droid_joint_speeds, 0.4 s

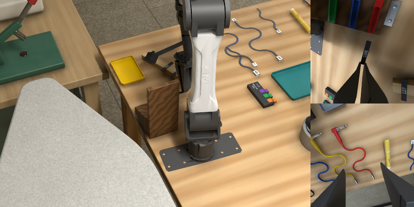R joints 0 18 82 73 88 4, 397 -294 123, 11 3 -99, 7 100 4, 75. L joints 14 11 117 76 83 -70, 249 274 40, -41 -3 -91, 91 12 -41, 8. Camera -622 627 946, 67 -21 -72, -31 -95 -1

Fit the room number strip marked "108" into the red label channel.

[0.00, 0.00, 0.00, 0.00, 0.00, 0.00, 0.00, -0.04, 0.00, 0.02, 0.00, 0.00, -0.04, 0.96]
